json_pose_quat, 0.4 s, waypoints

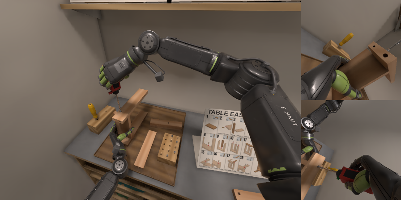R 565 30 381, 64 29 -72, -49 87 -9, 35, tips 12 21 124, 20 71 125, 3 71 125, -13 70 121, -28 69 109. L 579 24 100, 81 -59 2, -59 -81 0, 86, tips 15 5 124, 20 -103 125, 4 -89 127, -13 -93 123, -29 -96 106. Base. Head -13 38. Camera 106 -20 633, 77 -17 -61, -22 -98 0
{"right": {"position": [0.565, 0.030, 0.381], "rotation": [0.373, -0.254, 0.891, 0.056], "gripper": 0.035, "thumb": [0.012, 0.021, 0.124], "index": [0.020, 0.071, 0.125], "middle": [0.003, 0.071, 0.125], "ring": [-0.013, 0.070, 0.121], "little": [-0.028, 0.069, 0.109]}, "left": {"position": [0.579, 0.024, 0.100], "rotation": [0.221, 0.665, -0.220, 0.678], "gripper": 0.086, "thumb": [0.015, 0.005, 0.124], "index": [0.020, -0.103, 0.125], "middle": [0.004, -0.089, 0.127], "ring": [-0.013, -0.093, 0.123], "little": [-0.029, -0.096, 0.106]}, "base": [0.000, 0.000, 0.000], "head": [-0.222, 0.659]}

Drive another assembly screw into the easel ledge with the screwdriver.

{"right": {"position": [0.566, 0.029, 0.371], "rotation": [0.369, -0.252, 0.893, 0.051], "gripper": 0.020, "thumb": [0.023, 0.079, 0.090], "index": [0.020, 0.039, 0.112], "middle": [0.005, 0.053, 0.118], "ring": [-0.012, 0.059, 0.119], "little": [-0.028, 0.066, 0.109]}, "left": {"position": [0.579, 0.024, 0.099], "rotation": [0.221, 0.667, -0.220, 0.677], "gripper": 0.071, "thumb": [0.014, -0.048, 0.121], "index": [0.020, -0.082, 0.129], "middle": [0.004, -0.076, 0.125], "ring": [-0.012, -0.085, 0.123], "little": [-0.030, -0.093, 0.108]}}
